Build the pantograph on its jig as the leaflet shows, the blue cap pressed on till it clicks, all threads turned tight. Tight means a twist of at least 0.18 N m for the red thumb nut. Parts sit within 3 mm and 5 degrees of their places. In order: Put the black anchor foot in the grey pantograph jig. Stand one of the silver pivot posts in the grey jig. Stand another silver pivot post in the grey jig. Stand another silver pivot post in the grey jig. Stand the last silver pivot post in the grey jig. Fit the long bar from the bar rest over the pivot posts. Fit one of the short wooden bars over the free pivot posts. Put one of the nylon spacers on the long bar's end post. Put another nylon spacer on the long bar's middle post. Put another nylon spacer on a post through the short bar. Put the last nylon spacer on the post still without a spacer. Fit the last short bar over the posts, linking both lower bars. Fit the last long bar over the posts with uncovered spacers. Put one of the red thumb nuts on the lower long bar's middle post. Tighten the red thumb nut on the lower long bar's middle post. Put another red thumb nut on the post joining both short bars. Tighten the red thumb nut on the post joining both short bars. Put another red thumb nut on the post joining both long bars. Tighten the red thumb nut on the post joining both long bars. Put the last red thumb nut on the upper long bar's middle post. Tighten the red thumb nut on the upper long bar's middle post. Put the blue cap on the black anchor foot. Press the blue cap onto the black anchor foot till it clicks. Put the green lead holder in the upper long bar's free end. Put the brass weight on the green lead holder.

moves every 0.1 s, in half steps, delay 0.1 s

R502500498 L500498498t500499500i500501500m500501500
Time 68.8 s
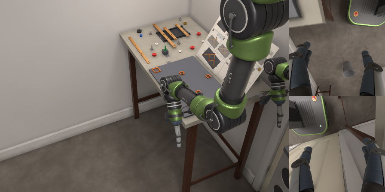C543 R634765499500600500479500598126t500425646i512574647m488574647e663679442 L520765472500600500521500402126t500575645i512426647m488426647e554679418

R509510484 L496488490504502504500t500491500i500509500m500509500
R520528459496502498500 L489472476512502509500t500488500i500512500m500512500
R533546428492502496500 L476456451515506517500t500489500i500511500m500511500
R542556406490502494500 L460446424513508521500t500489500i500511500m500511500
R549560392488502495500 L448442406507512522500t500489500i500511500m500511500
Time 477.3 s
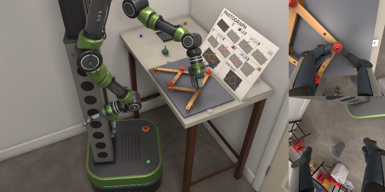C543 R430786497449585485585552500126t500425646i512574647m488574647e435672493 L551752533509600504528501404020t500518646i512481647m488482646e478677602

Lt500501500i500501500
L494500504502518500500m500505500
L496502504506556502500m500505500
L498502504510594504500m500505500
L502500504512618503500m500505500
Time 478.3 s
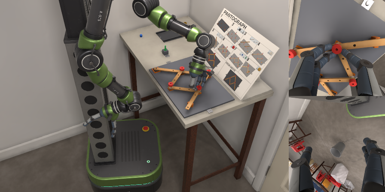C543 R430786497449585485585552500126t500425646i512574647m488574647e436672493 L552752534511599503419510442014t500518645i512480647m488492647e493671592

L504498502514632505500t500490496i500511496
L504498500514632505500
L504498498516634505500
L504496498516634505500
L502496496516634503500
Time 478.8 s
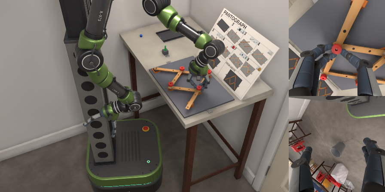C543 R430786497449584485585552500126t500425646i512574647m488574647e436672493 L553752535510599503408508539013t500517644i512481647m488493646e504662579

L502498494514632503500
L500498494514632503500
L498496494514634503500
L496496494516634501500
L494498494516634501500
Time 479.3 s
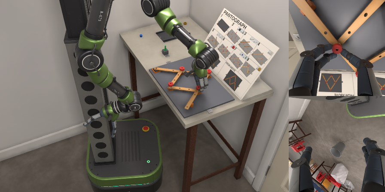C543 R430786497448584485585552500126t500425646i512574647m488574647e436672493 L555752534510599502485499599011t500517644i512480647m488497644e499662574

L488500495516636503500t500491497m500502499
L480502499516636505500
L474502505518636507500t500496499
L469502513518638507500m500502500
L479500513514638503500t500498500i500507498
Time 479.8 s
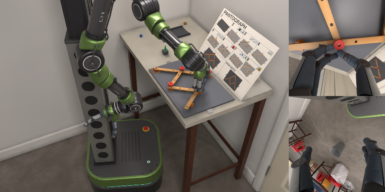C543 R431786497448584486585552500126t500425646i512574647m488574647e435672493 L554752530509600503576491564001t500510642i512486645m488498643e485672584

L487504513514636503500
L491506514516634503500
L493506514514630503500t500495498m500501500
L495504516512620501500
L499504518510610502500
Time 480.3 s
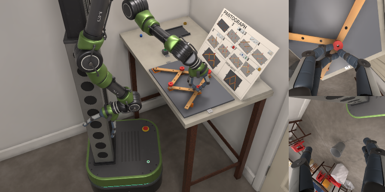C543 R430786497449585485585552500126t500425646i512574647m488574647e435672493 L551752531508600504595493469001t500510643i512483647m488499644e476677599

L503502516508584500500
L507502514504548498500
hold
hold
hold
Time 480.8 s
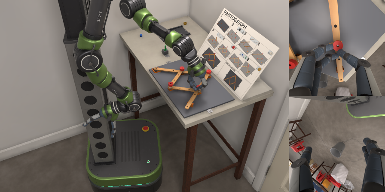C543 R430786497449585485586552500126t500425646i512574647m488574647e435672493 L550752531510599503577495436001t500510642i512483647m488499644e474678602

hold
Lt500498499i500508497m500499500
Lt500505502i500502499m500490502
Lt500512503i500495500m500483503
Lt500515503i500493500m500478503
L508504508500500500500t500514502i500493500
Lt500510501
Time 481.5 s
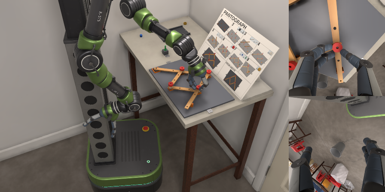C543 R430786497449585485585552500126t500425646i512574647m488574647e436672493 L552752533510599504577495436024t500522645i512479647m488482647e474678602

Lt500503500i500498500m500496500
Lt500499500
Li500501500
hold
hold
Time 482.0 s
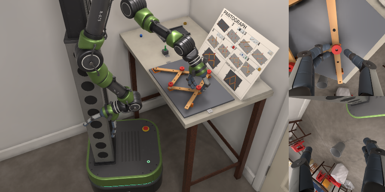C543 R430786497449585485585552500126t500425646i512574647m488574647e436672493 L552752532510599504577495436033t500526646i512475647m488476647e475678602

hold
Lt500499500i500501500m500501500
L500498502500498500500
L504498504498484498500
L508496506496464498500
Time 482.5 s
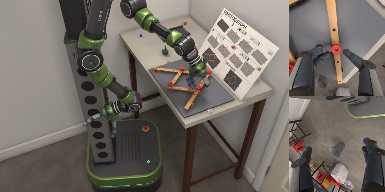C543 R430786497449584485585552500126t500425646i512574647m488574647e436672493 L552752533510599504577495437031t500525646i512477647m488477647e475678602

L506498508494436498500
L502498506492414496500
L500500504490396496500
L500498502488384495500
L502496500488378495500
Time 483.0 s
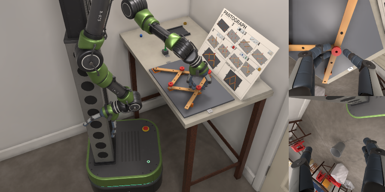C543 R430786497449584485585552500126t500425646i512574647m488574647e436672493 L553752534509600503599491490030t500524646i512477647m488477647e477677597

L500498502488376495500
L500498500488376495500
L502496498488376495500m500506499
L508496492488376493500m500509498
L515496485488374493500m500511498
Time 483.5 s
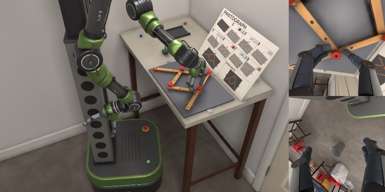C543 R430786498449585485586552500126t500425646i512574647m488574647e435672493 L550752536508600504567491574034t500524646i512477647m488469648e486671584

L525496481486372491500m500514497
L535494480485370489500m500515497
L547492482485366485500m500516497
L490514506505522512500t500501500i500499500m500505500 B500500500
Lm500499501
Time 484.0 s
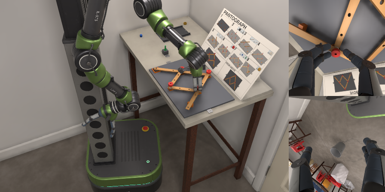C543 R430786497449585485585552500126t500425646i512574647m488574647e436672493 L553752533510599503482499598028t500524646i512477647m488482645e497663575

L453510520511578512500i500498500m500494501
Lm500494501
L484506509m500495501
Lt500501500m500494502
L500502502m500494502
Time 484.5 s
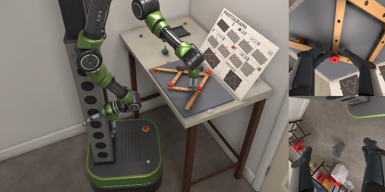C543 R429786497449585485586552500126t500425646i512574647m488574647e435672493 L547753536506600504519495598031t500525646i512476646m488478645e491668579

L498496502m500493502
L496488502
L494480502m500494502
L494476502m500498500
L496476502m500502499
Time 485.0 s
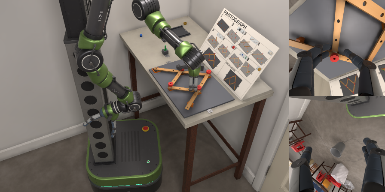C543 R430786497449584485585552500126t500425646i512574647m488574647e435672493 L547750536505600505520494598035t500526646i512476646m488472648e489669580

Lm500503499
hold
hold
hold
hold
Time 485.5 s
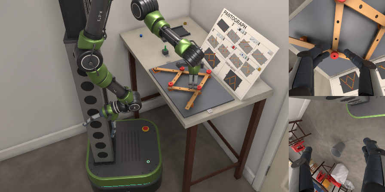C543 R430786497449584485585552500126t500425646i512574647m488574647e435672493 L547748536505600505520494598034t500526646i512476646m488474647e489669581

L498498502
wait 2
L498498502498498498500t500499500m500501500
L500488502492486494500
L500478502485468487500
L500478502473448479500
L500488504463432478500
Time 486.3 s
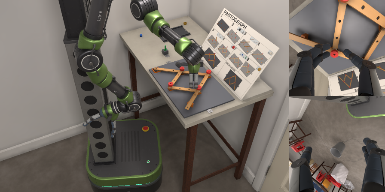C543 R430786497449584485585552500126t500425646i512574647m488574647e435672493 L547746536510600500508500600033t500525646i512476646m488475647e487671585

L504494504461418484500
L506498502464410494500
L508498500470408503500
L508500500472406511500
L508498498475406515500
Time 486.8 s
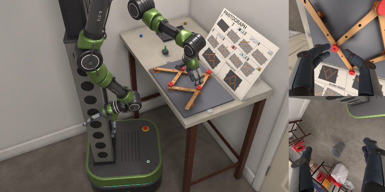C543 R430786497449585485585552500126t500425646i512574647m488574647e435672493 L548745535523596485454524585033t500525646i512475646m488475647e485673591

L508498498477406519500
L508498498481406521500
L510498498487408527500
L510498498497408532500
L510498498506410536500
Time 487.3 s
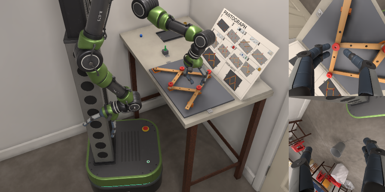C543 R430786497449585485585552500126t500425646i512574647m488574647e435672493 L550745534518597487404521521033t500525646i512475646m488475647e492671591

L510500496510410534500
L510502498511412530500
L506510498507422520500
L504518500502438510500
L500518502500462502500
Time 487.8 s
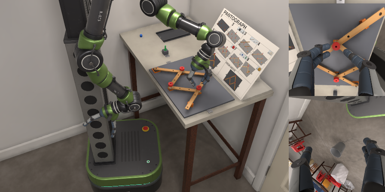C543 R430786497449584485585552500126t500425646i512574647m488574647e435672493 L553746533500600500410500457033t500525646i512475646m488475647e500668589

L498508502500482500500
hold
hold
hold
L500508500
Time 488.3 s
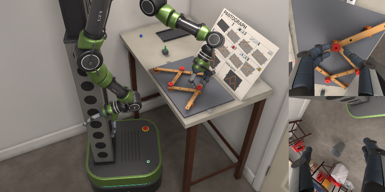C543 R430786497449584485585552500126t500425646i512574647m488574647e435672493 L552748533500600500416500446033t500525646i512475646m488475647e499668590

L500516500
L500520500498500498500
L498516502
L498512502
L498508502
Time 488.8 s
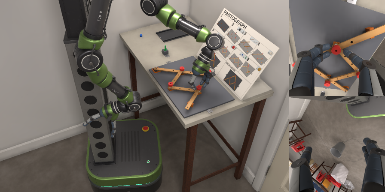C543 R430786497449584485585552500126t500425646i512574647m488574647e435672493 L553751533500600500416500447033t500525646i512475646m488475647e500668589

hold
hold
L498500502
Lt500495500i500505500m500505500
hold
Lt500495500m500505500
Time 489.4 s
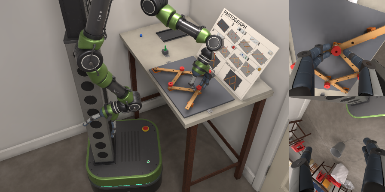C543 R430786497449584485585552500126t500425646i512574647m488574647e435672493 L553752533500600499416500446027t500522646i512478646m488478647e500668589

Lt500495500i500505500m500505500
Lt500495500i500504500m500505500
Lt500497500i500505500m500505500
Lt500501500i500505500m500501500
Lt500494498i500503499m500504499
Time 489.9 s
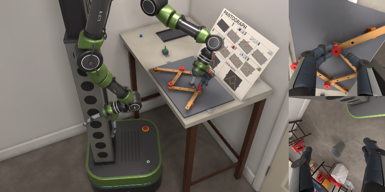C543 R430786497449584485585552500126t500425646i512574647m488574647e435672493 L553752533500600499416500447019t500519646i512483647m488483647e500668589

Lt500483493i500510496m500512496
Lt500474487i500517492m500519492
L498500500t500473485i500520491m500521490
L498502500t500474487m500522490
L498502502500520500500t500476488
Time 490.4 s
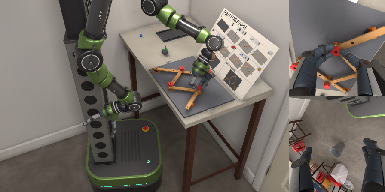C543 R430786497449584485585552500126t500425646i512574647m488574647e435672493 L553752533500600500416500446014t500515644i512484646m488483647e500668589

L498502502500554500500i500520491
L498502502500582500500
L498502502502596500500
L498500502502594500500
L498500504502584500500
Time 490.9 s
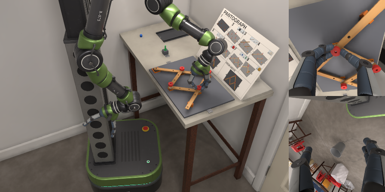C543 R430786497449585485585552500126t500425646i512574647m488574647e435672493 L553752534501600500400501499014t500515644i512485646m488483646e507661581

L498500504500574500500
L498500502500568500500
L498500502500566500500
L500500502502566500500
L500500502502554500500
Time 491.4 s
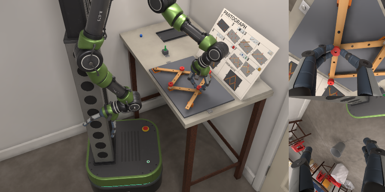C543 R430786497449584485585552500126t500425646i512574647m488574647e435672493 L553752534501600499411501546014t500515644i512484646m488483646e509657576

L498500502502532500500
L498500502500514500500
hold
hold
hold
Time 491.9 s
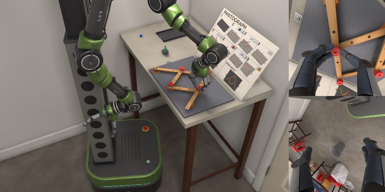C543 R430786497449584485585552500126t500425646i512574647m488574647e435672493 L553752534500600500422501563014t500515644i512484646m488483646e509656574

Lt500488495i500510496m500512496
Lt500501500i500501500m500501500
Lt500501500i500499500m500499500
Lt500502500i500497500m500497500
Lt500502500i500496500m500496500
Lt500503500i500496500
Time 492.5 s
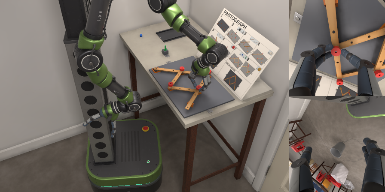C543 R430786497449584485585552500126t500425646i512574647m488574647e435672493 L553753534500600500422500563020t500519644i512482646m488480647e509656574

Lm500497500
Li500498500
Lt500502500i500498500
Lt500502501
Lt500497501i500504501m500505500
L498496502500502500500t500497501i500504501
L498494502t500496500m500505500
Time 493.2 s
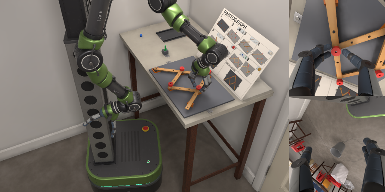C543 R430786497449584485585552500126t500425646i512574647m488574647e435672493 L553753534500600500422500563022t500520645i512480647m488480647e509656573

Lt500495500i500505500m500505500
L498498502t500495500i500506500m500502500
L498502502t500500499m500501500
Lt500494498i500505498m500506498
Lt500485493i500512495m500513495
L498502502t500478490i500516493m500517493
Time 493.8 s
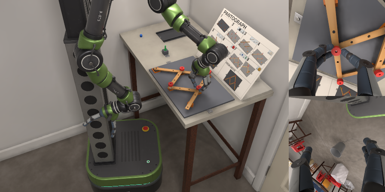C543 R430786497449584485585552500126t500425646i512574647m488574647e435672493 L553752534500600500423500564017t500518645i512484647m488483647e509656573

Lt500481491i500514494m500515494
Lt500482492i500514494
Lt500481492i500515494m500516494
Lt500490496i500508497m500508497
Lt500501500i500501500m500501500
Lt500502500i500499500m500498500
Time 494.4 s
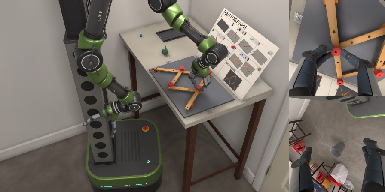C543 R430786497449584485585552500126t500425646i512574647m488574647e435672493 L553753534500600500423501563015t500517644i512485646m488484646e509656573

Lt500502500i500497500m500497500
Lt500503500i500496500m500496500
Lt500504500i500493500m500495500
Lt500505500
Lt500503501i500496500
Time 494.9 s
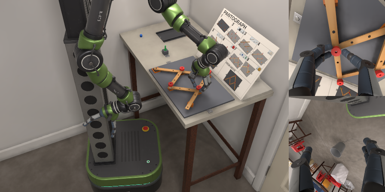C543 R430786497449584485585552500126t500425646i512574647m488574647e435672493 L553753534500600500423500564027t500522645i512478647m488478646e509656573

Lt500497501i500505500m500505500
L498494502500502500500t500497501i500505500m500505500
Lt500495500i500505500
Lt500495500i500505500m500505500
Lt500495500i500505500m500505500
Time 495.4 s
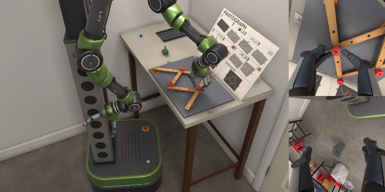C543 R430786497449584485585552500126t500425646i512574647m488574647e435672493 L553752534500600500423500564020t500519646i512482647m488482647e509656573

L498502502t500497500i500505500m500501500
Lt500494497i500504498m500504498
L498502502t500484493i500511495m500512495
Lt500475487i500518491m500520491
Lt500478490i500517493m500518493
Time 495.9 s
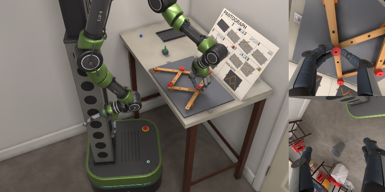C543 R430786497449584485585552500126t500425646i512574647m488574647e435672493 L553753534500600500423500564015t500517645i512484646m488484646e509656573

Lt500479490i500517493
hold
Lt500489496i500509497m500509497
Lt500499500i500501500m500501500
Lt500501500i500499500m500499500
Lt500502500i500497500m500497500
Lt500503500i500496500m500496500
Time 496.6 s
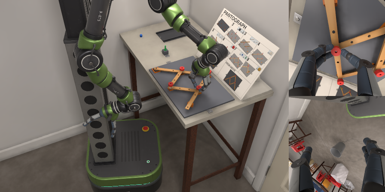C543 R430786497449584485585552500126t500425646i512574647m488574647e435672493 L553753534500600500423500564018t500518645i512483646m488482646e509656573

Lt500503500i500496500
Lm500497500
Lt500502500i500498500
Lt500502500i500498500m500498500
Lt500502500
Lt500496500i500504500m500504500
L498496502500502500500t500496500
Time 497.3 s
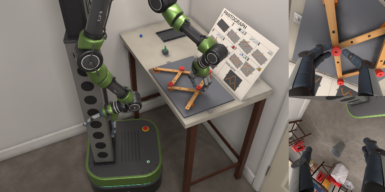C543 R430786497449584485585552500126t500425646i512574647m488574647e435672493 L553753534500600500423500564026t500522645i512478646m488478646e509656573

L498494502
Lt500496500i500504500m500505500
L498498502i500504500
L498502500t500501500i500502500m500500501
Lt500492496i500507497m500507497
L498502502t500481491i500514494m500515494
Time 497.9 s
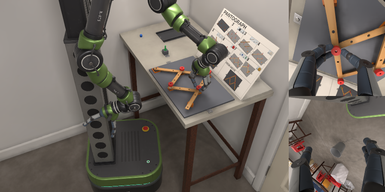C543 R430786497449584485585552500126t500425646i512574647m488574647e435672493 L553752534500600500424500565019t500519645i512483647m488482647e509655573

Lt500474487i500520492m500521491
L498500502i500519492m500519492
Lt500477489
Lm500519492
Lt500488495i500510496m500510496
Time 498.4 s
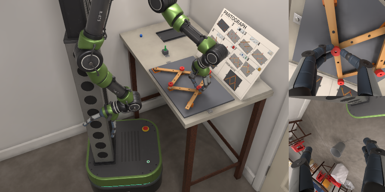C543 R430786497449584485585552500126t500425646i512574647m488574647e435672493 L553753534500600500424500565014t500515643i512484646m488485646e509655573

Lt500501500i500501500m500501500
Lt500502500i500499500m500499500
Lt500502500i500497500m500497500
Lt500502500i500496500m500496500
Lt500502500
hold
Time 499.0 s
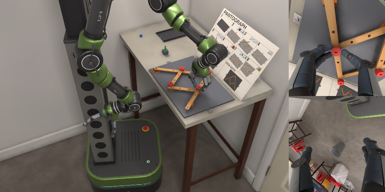C543 R430786497449584485585552500126t500425646i512574647m488574647e435672493 L553753534500600500424500565021t500519644i512481646m488481646e509655573

Li500498500m500497500
L498496502t500498502i500503501m500504501
L498494502m500504500
L498494502500502500500t500498501
Lt500495500i500505500m500506500
L498500502t500497500i500506500m500501500
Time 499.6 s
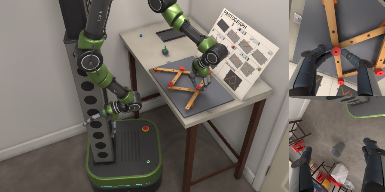C543 R430786497449584485585552500126t500425646i512574647m488574647e435672493 L553752534500600500424500565019t500519646i512482647m488482647e509656573

L498502502t500495498i500504498m500504498
Lt500485493i500512495m500511495
L498502502t500476488i500518492m500519492
Lt500478489m500517493
Lm500517493
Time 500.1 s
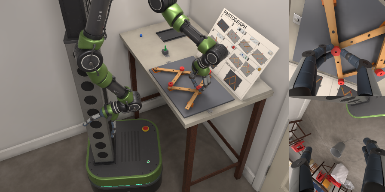C543 R430786497449584485585552500126t500425646i512574647m488574647e435672493 L553753534500600500424500566014t500516644i512484646m488485646e509655573

Lt500479490i500518492
Lm500517493
Lt500489496i500510497m500509497
Lt500500499i500500501m500501500
Lt500501500i500498500m500499500
Lt500502500i500497500m500497500
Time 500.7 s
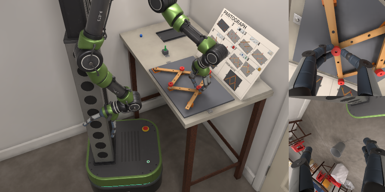C543 R430786497449584485585552500126t500425646i512574647m488574647e435672493 L553753534500600500424500566017t500518645i512483647m488483646e509655573

Lt500503500i500496500m500496500
Lt500505500i500494500m500495500
Lt500505500m500495500
Lt500503501
hold
hold
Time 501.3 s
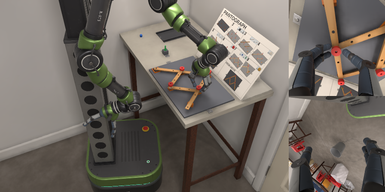C543 R430786497449584485585552500126t500425646i512574647m488574647e435672493 L553753534500600500424500566029t500524645i512477647m488477646e510655573

Lt500495500i500505500m500504500
L498496502
L498494502500502498500t500495500
Lt500495500i500505500m500504500
Lt500495500i500505500m500504500
L498502500t500499500i500505500
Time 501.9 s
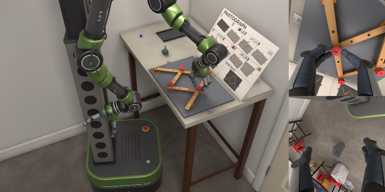C543 R430786497449584485585552500126t500425646i512574647m488574647e435672493 L553752534501600500425500566019t500518646i512482647m488482646e509656573

Lt500499499i500501499m500499500
Lt500489496i500508497m500506498
L498502502t500478490i500515494m500514495
Lt500472486i500521491m500520492
hold
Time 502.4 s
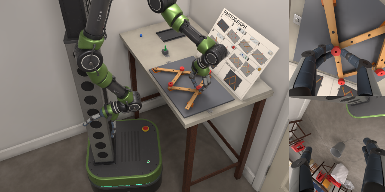C543 R430786497449584485585552500126t500425646i512574647m488574647e435672493 L553753534501600500425500566014t500515645i512484646m488484646e509656573

Lt500475487i500522491m500519492
Lt500487495i500511496m500510497
Lt500501500i500500501m500500501
Lt500502500i500498500m500498500
Lt500503500i500497500m500497500
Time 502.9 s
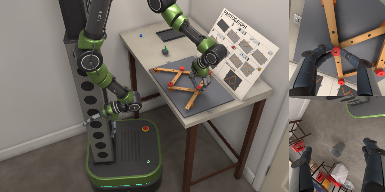C543 R430786497449584485585552500126t500425646i512574647m488574647e435672493 L553753534501600500425501566017t500517645i512483647m488483647e509656573

Lt500503500i500496500m500496500
Lt500505500i500495500m500495500
Lt500505500m500495500
Lm500497500
hold
